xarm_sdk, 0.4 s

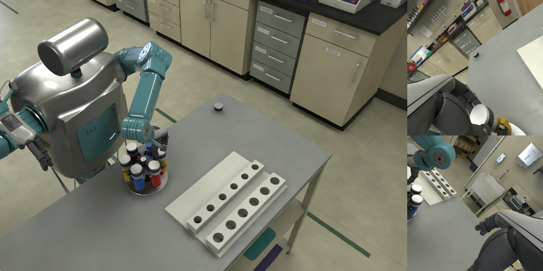R 299 -314 322, 0 0 -100, 100 -1 0, 96, tips 15 -12 123, 21 106 124, 4 106 125. L 456 15 142, -1 0 -100, 28 -96 0, 32, tips 15 -22 124, 21 -70 125, 4 -68 125. Base. Camera 1035 -568 1016, -40 59 -70, 83 56 1
right.set_servo_cartesian([299.3, -314.0, 321.6, 179.9, 0.2, 89.4])
right.set_gripper_position(850)
right.move_thumb(15.0, -12.1, 123.1)
right.move_index(21.2, 105.7, 124.2)
right.move_middle(4.0, 106.3, 125.3)
left.set_servo_cartesian([455.6, 14.9, 142.5, -179.8, 0.7, 16.2])
left.set_gripper_position(283)
left.move_thumb(14.8, -22.3, 124.0)
left.move_index(20.9, -70.2, 125.3)
left.move_middle(3.6, -68.2, 125.0)
base.move(0.0, 0.0, 0.0)

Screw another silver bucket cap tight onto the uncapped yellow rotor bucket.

right.set_servo_cartesian([299.4, -313.6, 321.8, 179.9, 0.2, 89.4])
right.move_thumb(15.0, -12.0, 123.1)
right.move_index(21.2, 105.6, 124.3)
left.set_servo_cartesian([455.4, 15.0, 141.4, -179.8, 0.7, -15.8])
left.set_gripper_position(153)
left.move_thumb(16.6, -41.2, 119.1)
left.move_index(19.9, -58.0, 122.2)
left.move_middle(4.1, -62.2, 123.0)
